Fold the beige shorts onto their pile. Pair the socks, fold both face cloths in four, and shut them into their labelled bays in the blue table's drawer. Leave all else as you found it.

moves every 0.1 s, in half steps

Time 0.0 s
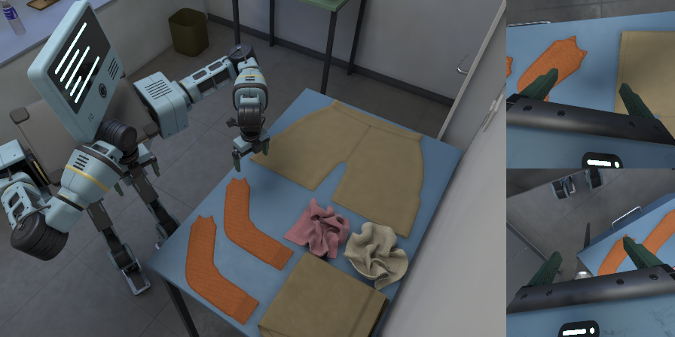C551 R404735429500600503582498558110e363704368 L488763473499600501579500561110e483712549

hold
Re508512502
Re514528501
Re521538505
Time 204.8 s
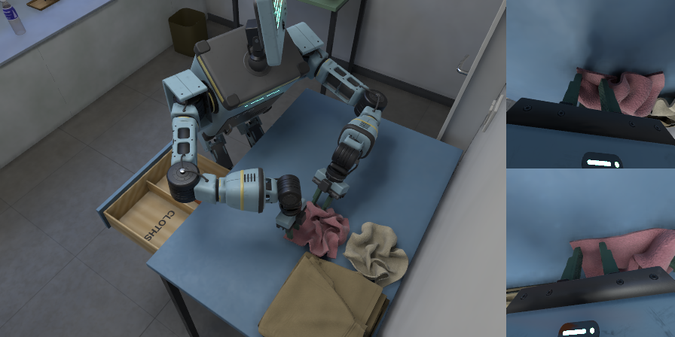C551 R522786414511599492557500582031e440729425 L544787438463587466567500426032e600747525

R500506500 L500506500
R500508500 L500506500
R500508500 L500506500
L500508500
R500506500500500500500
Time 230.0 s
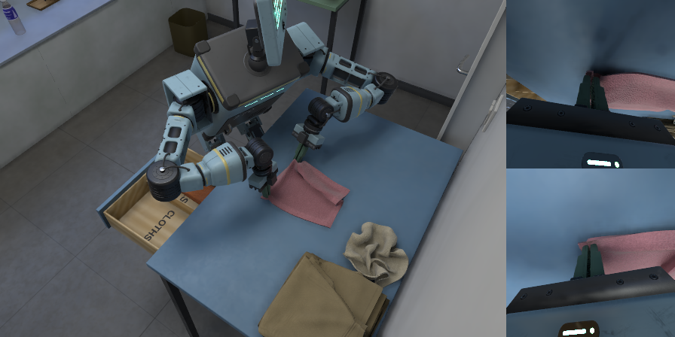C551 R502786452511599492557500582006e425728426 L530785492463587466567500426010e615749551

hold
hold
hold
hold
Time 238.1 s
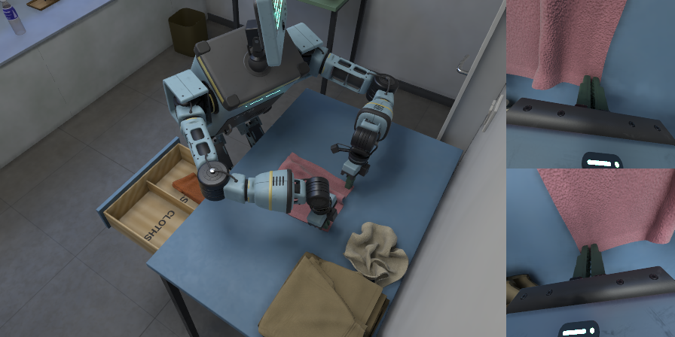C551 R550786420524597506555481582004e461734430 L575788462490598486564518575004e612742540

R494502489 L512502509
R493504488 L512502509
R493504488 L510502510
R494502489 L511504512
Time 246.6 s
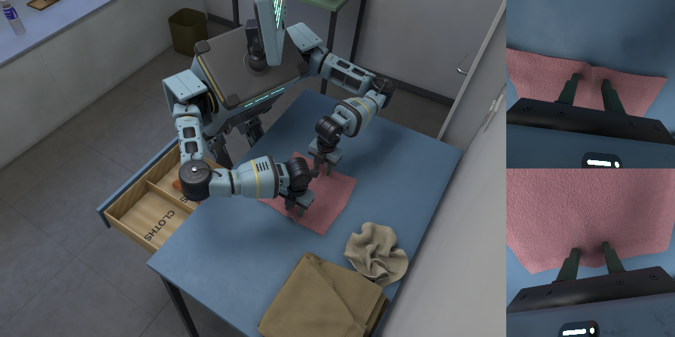C551 R525787435500600500582500443041e448729426 L553788481500600499582500442041e609740535

R500506500
hold
hold
R500506500502500499493 L502506499500500500493
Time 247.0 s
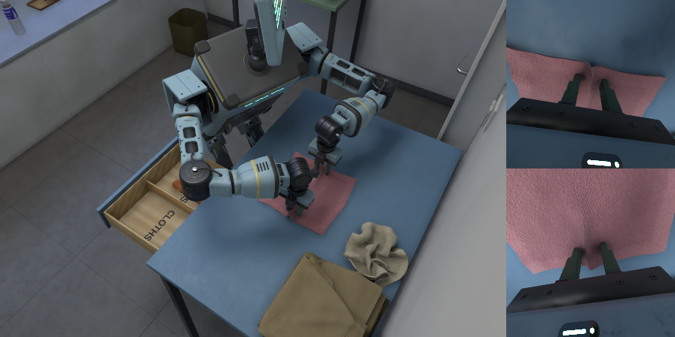C551 R525787435500600500582500443028e449729426 L553788481500600499582499442029e609740535

hold
hold
R498508501
R498508501500500500493 L500506500502500499493
hold
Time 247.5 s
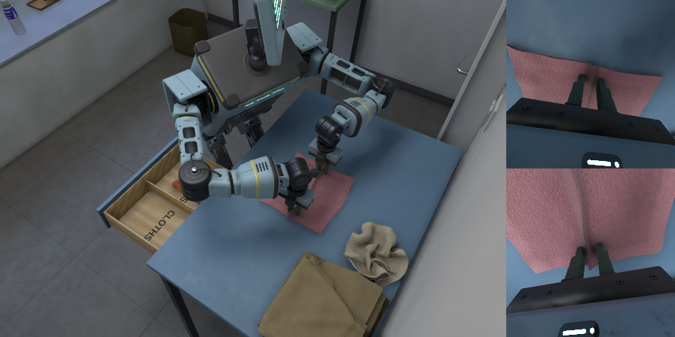C551 R525787435500600500582500443021e448729426 L553788481500600499582499442021e609740535

R499506498
R499506498501500502500
R499506498501500502493 L500506500500500500492
R500508500
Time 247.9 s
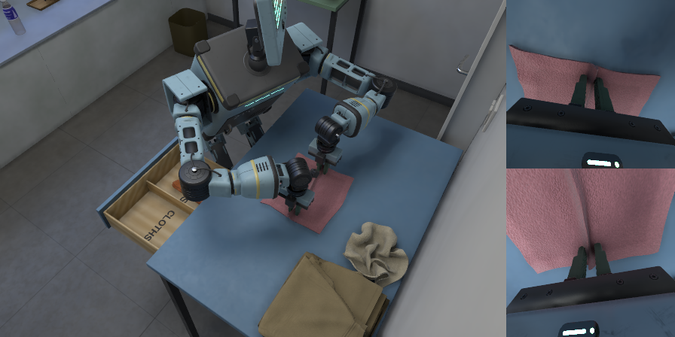C551 R525787435500600500582500443015e448729426 L553788481501600499582499442014e609740534

hold
hold
R500506500500500500493 L500506500501500502494
hold
hold
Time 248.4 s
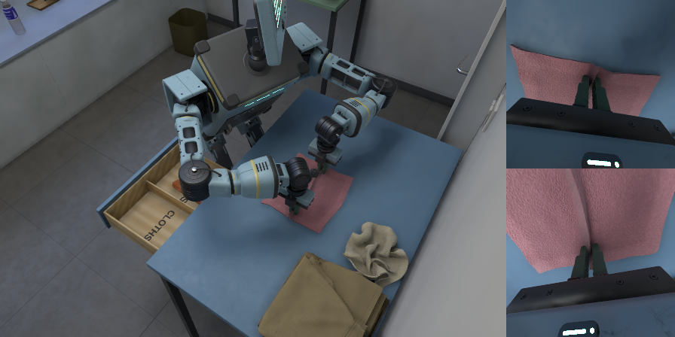C551 R525787435500600500582500443008e448729426 L553788481500600499582500442008e609740535

hold
hold
L502508499
hold
L500506500
hold
R499508498
hold
hold
R499506498
hold
hold
hold
hold
hold
hold
R500508500
hold
hold
R499506498
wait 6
R499508498
hold
hold
hold
R499506498
hold
hold
hold
hold
R500508500
hold
hold
R499506498
hold
hold
hold
hold
hold
R499508498
hold
hold
hold
R499506498
hold
hold
hold
R500508500
hold
hold
hold
hold
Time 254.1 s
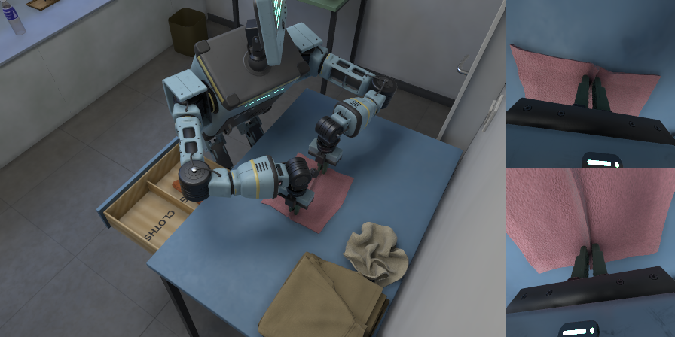C551 R525787435500600500582500443008e448729426 L553788481500600500582500442008e609740535

R499498498 L502496499
R497486499 L502484499
R498472501 L502472499500500500495
R498462501 L504462498
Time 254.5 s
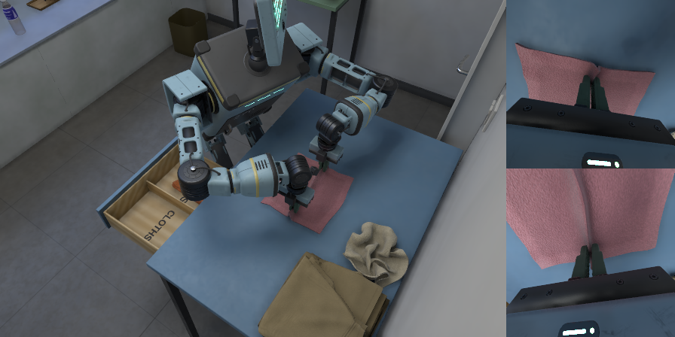C551 R524783435500600500582500443007e448728426 L554784481500600500582500442005e609738534

R498456501499500503495 L505454497
R498454501498500501500 L508452493499498498500
R503452501497500495500 L510450493496498493500
R505452497494500489500 L510450493493500488500
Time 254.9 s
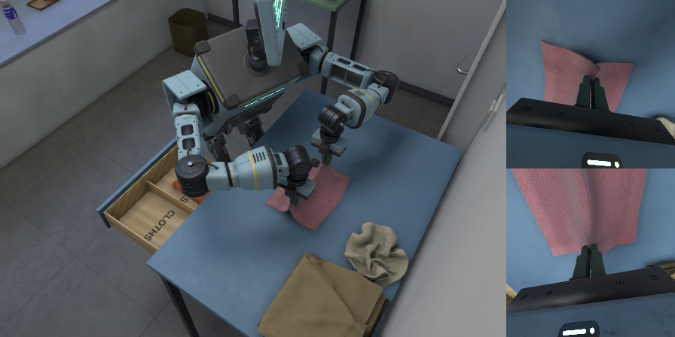C551 R524773435502600499582497443005e447723426 L556774479503600498582496443005e609733533

R510448493490500485500 L513448491490500485500e498444496
R517448489488502482500 L517446489488500482500e497430499
R521448484487502480500 L520448487487500480500e496438500
R526452481487500480500 L523452483487500480500e495442503
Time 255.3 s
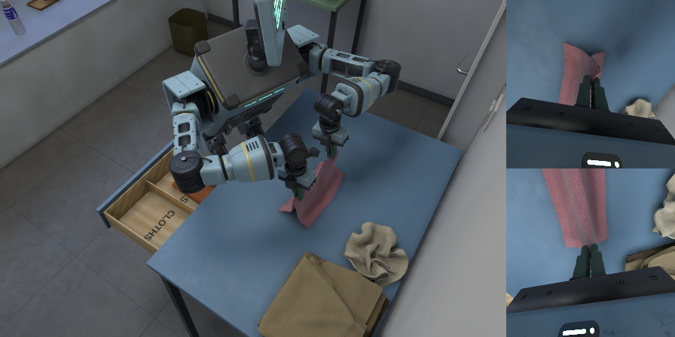C551 R528762432515598489580481443005e445719426 L559763477517598489580480444005e608720533

R528460480485500481500 L526460481487500480500e494444506
R531468481484500479500 L527466483485500481500e495454507
R531478481485500476500 L527478483483500477500
R530482479483500473500 L530484479481500474500
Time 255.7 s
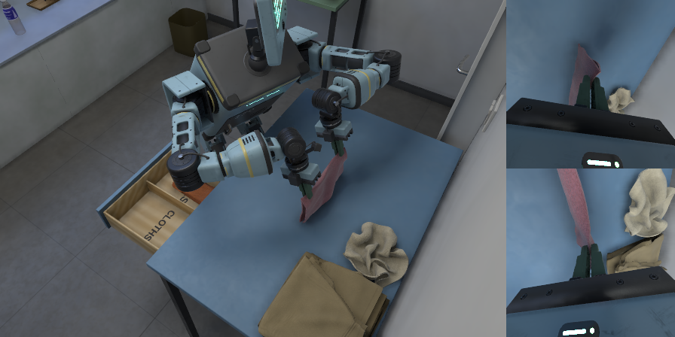C551 R534755428531593479576463446005e443716427 L565756473532592478576461447005e607711534

R531492477480500472500 L532490478482500471500
R535494476479500470500 L535490476480500472500
R538496477479498470500 L536494474479500470500
R539496475480498472500 L539494475479500470500
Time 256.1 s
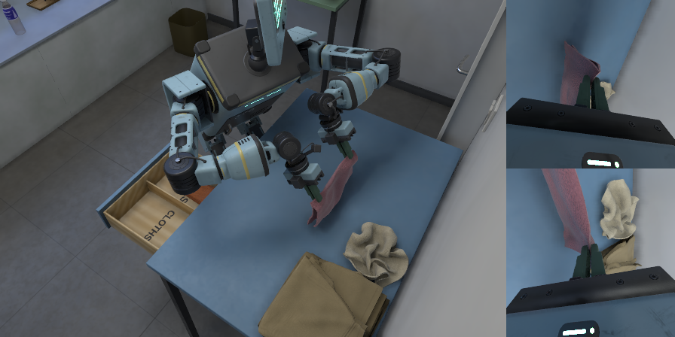C551 R542754423549580465566440454005e441719426 L573755467550579465565439454005e607709534

R539496475483500473500e492514498 L538494473481500474500
R535496476484500475500 L537496476483500477500
R528498480487500480500 L531500481487500480500
R521500484490500485500 L522500486490500485500
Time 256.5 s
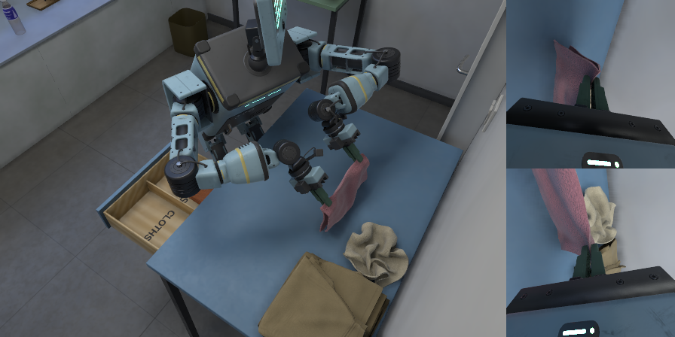C551 R549753418561567457555426461004e440723426 L580754463561566457554425462005e606709534

R513500491 L511500492495500491500
R505500497498500496500
hold
hold
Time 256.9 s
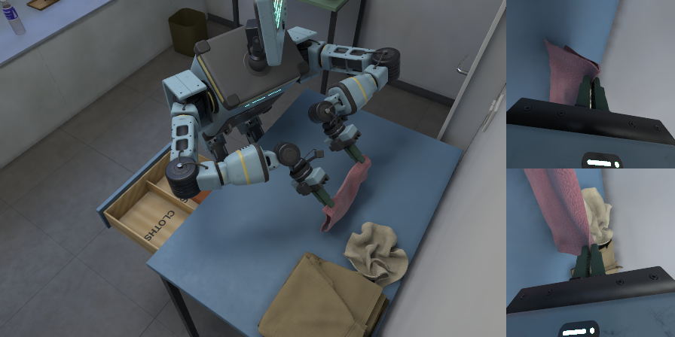C551 R550753417562565456553424463004e440724426 L581754462563564456552423463005e606709534

hold
hold
hold
hold
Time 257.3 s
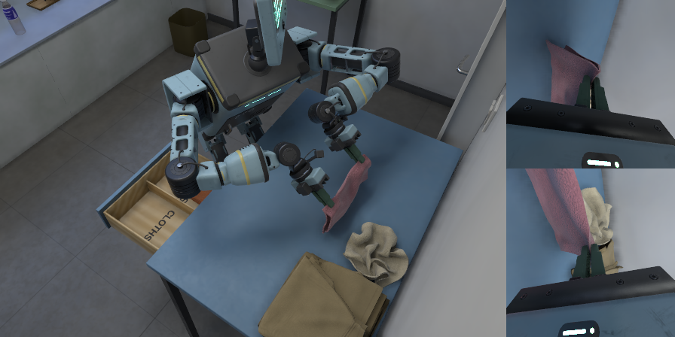C551 R550753417562565456553424463004e440724426 L581754462563564456552423463005e606709534

hold
hold
hold
hold
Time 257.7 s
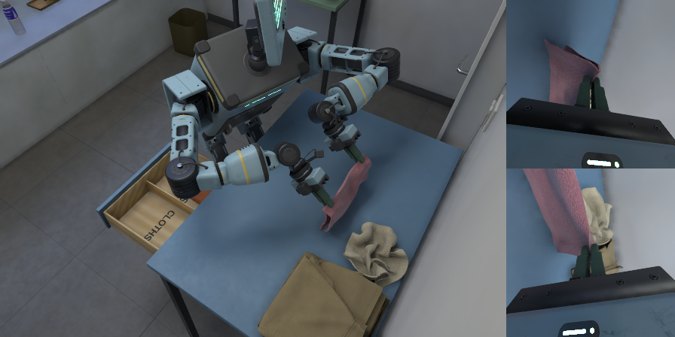C551 R550753417562565456553424463004e440724426 L581754462563564456553423463005e606709534

hold
hold
hold
hold
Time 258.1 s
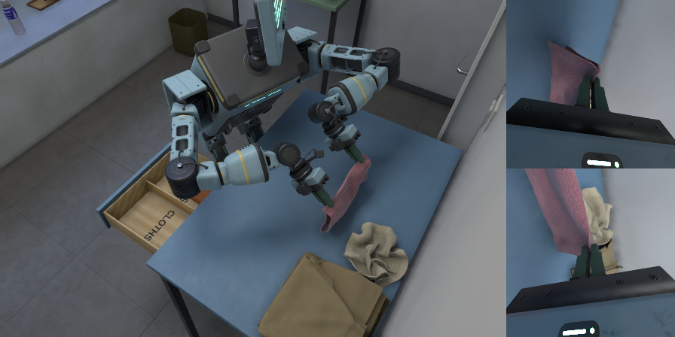C551 R550753417562565456553424463004e440724426 L581754462563564456553423463005e606709534

hold
hold
hold
hold
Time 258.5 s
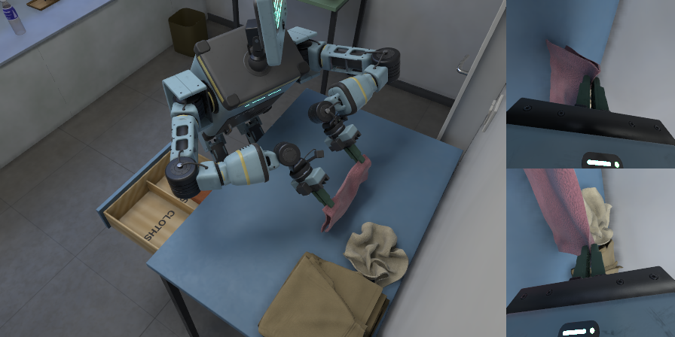C551 R550753417562565456553424463004e440724426 L581754462563564456553423463005e606709534

hold
hold
hold
hold
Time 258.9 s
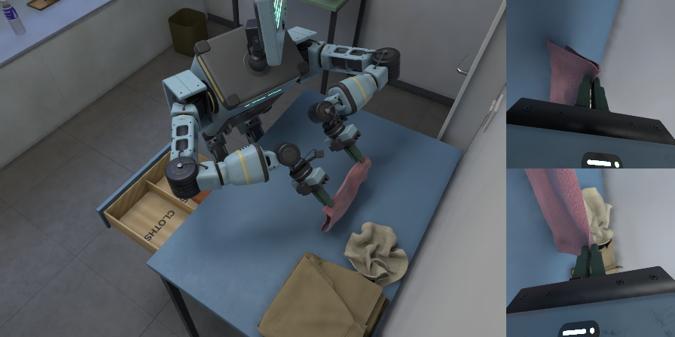C551 R550753417562565456553424463004e440724426 L581754462563564456553423463005e606709534

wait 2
R498500501 L498500501
R496504505499500498500 L495504503497500499500
R490510507498500496500 L489512506
R483518511498500496500 L485520510498500496500e492502489
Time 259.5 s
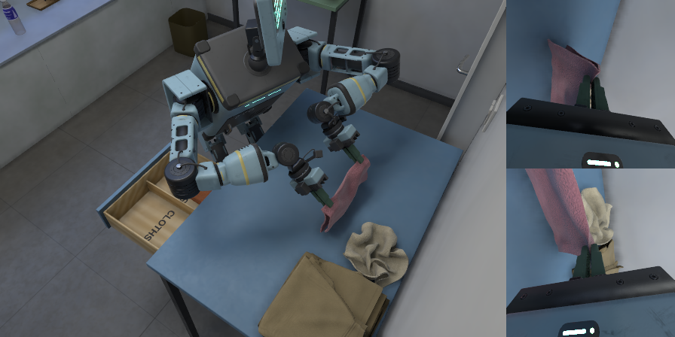C551 R549754418563564456552423463004e439725425 L580755463563564456552423464005e606710533

R478524514495500496500 L480524513497498495500e490498485
R475528516 L475526516e486494483
R474530519 L471530518499500498500e483488482
R472534520 L472534520e481486481
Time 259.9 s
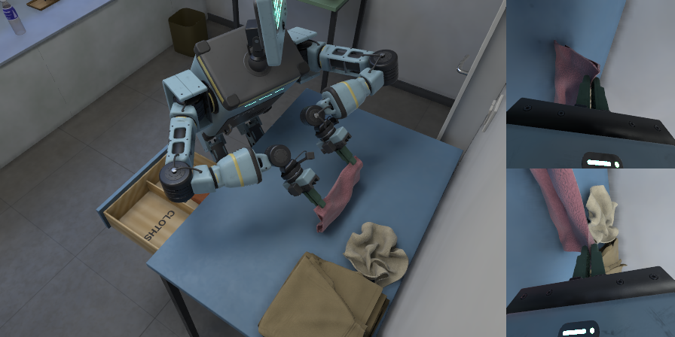C551 R544760422564562455551421465004e435729425 L575761466565562455551421465005e603709530

R470534521 L470536521e477484478
R468536522 L469536519e473482476
R470534521 L469534519e470484473
R470534521 L470534521e475494475
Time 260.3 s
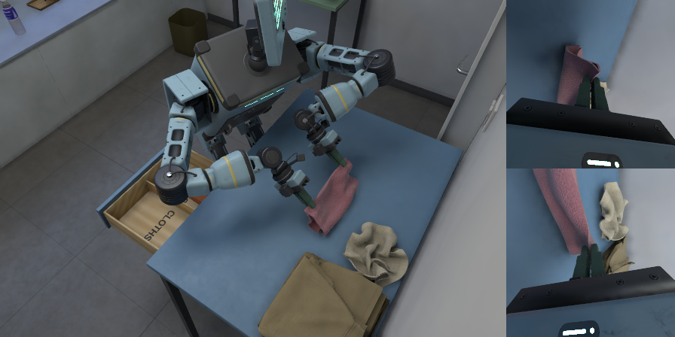C551 R538766426564562455551421465004e429733426 L569768470565561455551421465005e598705525

R470532521 L468532522e471498472
R470532521 L468532522e469496471
R468530522 L468530522e469500471
R468530522 L470530521e467498472
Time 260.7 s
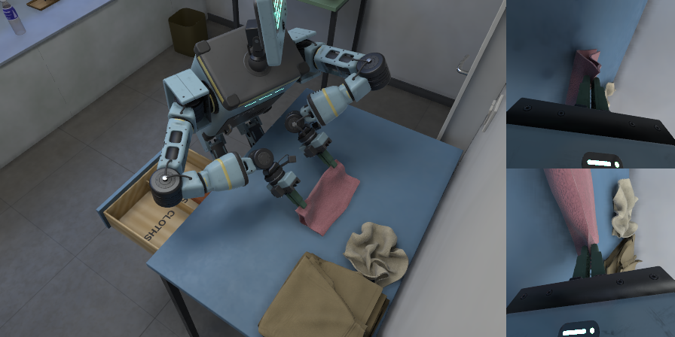C551 R531774431564562454551421465004e425737426 L562776475565561455551421465005e591705519

R470526521 L470528521e462492473
R472522520 L471524518e468502474
R474518519 L474518519e477510478
R479512516 L479514516e477502483
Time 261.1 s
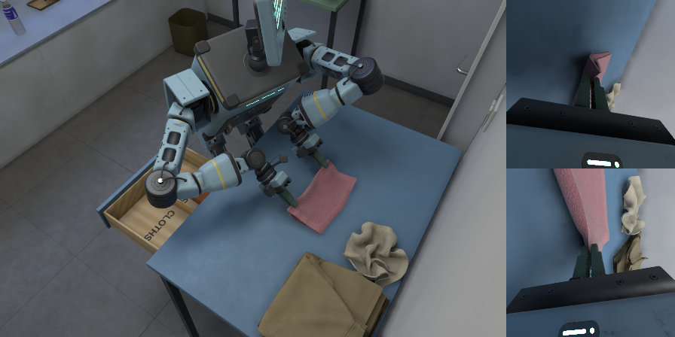C551 R525779435564562454551421465004e420740427 L556781479565561455551421465005e585705513

R482510512502498499500 L482510512e476494486
R486506508 L486504508e476486490
R492502507 L489502506e480484493
hold
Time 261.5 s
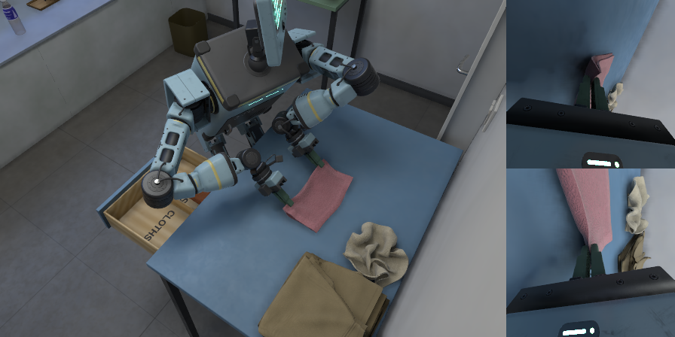C551 R522781437565562455551421465004e417741428 L553782481565561455551421465005e580703511

R498500501
hold
R500500500
hold
R500502500 L499502503
R500504500499502498500 L499506503
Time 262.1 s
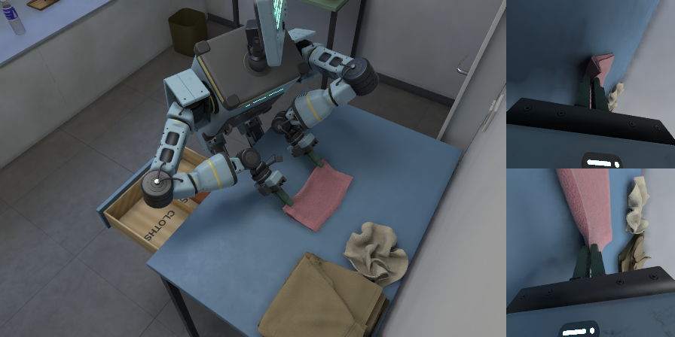C551 R521781437565562455551421465004e417741428 L552782482565562455551421465005e579703511

R498506501 L498506501
R498506501 L498506501
R498506501 L498506501
L498506501
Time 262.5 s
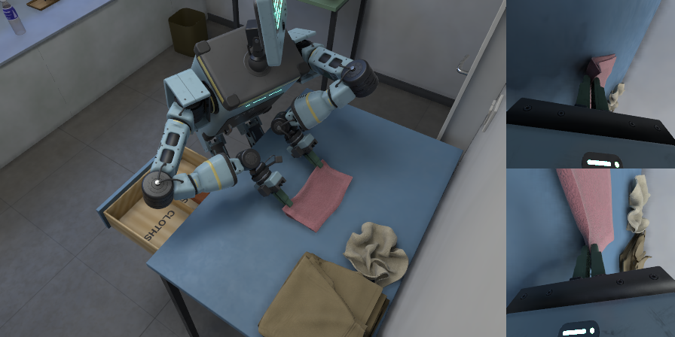C551 R521782437565561455550421465004e417742428 L552784482565562455551421465005e579704510

R500502500
hold
hold
hold
R500498500500500500510 L502496499500502500510
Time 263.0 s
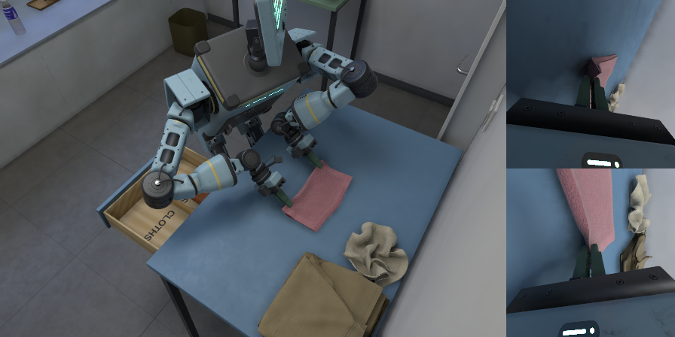C551 R521783437565561455550421465004e417742428 L552784482565562455551421465005e579705510

R502496499500500500516 L504494498500502500516
R504494498 L504494498
R504494498500498500500 L504494498
hold
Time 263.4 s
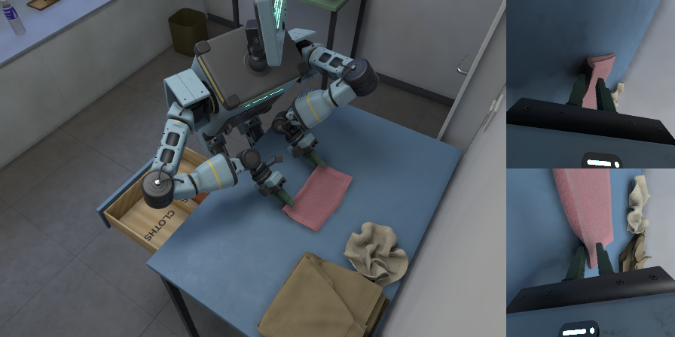C551 R522782437565561455550421465020e417742428 L553783482564562455550421465021e580703511

hold
hold
R495498503501500502500 L495498503501500502500
R486494508503500505500 L488494507503500505500
R480490513505500509500 L482490512504500507500
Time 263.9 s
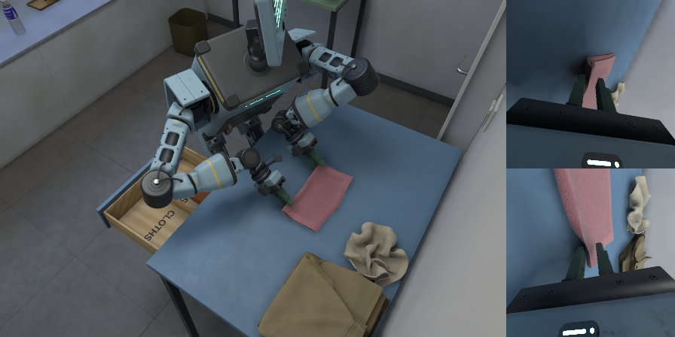C551 R521781438564562455551422465020e416741428 L552782482564563455551422464021e580703511

R478486514505502509500 L479488516505500509500
R482484512507502510500 L482486517507500510500
R485484510508500514505 L486482517508500511503
R492480507505492518500e509460495 L492478514509498516500
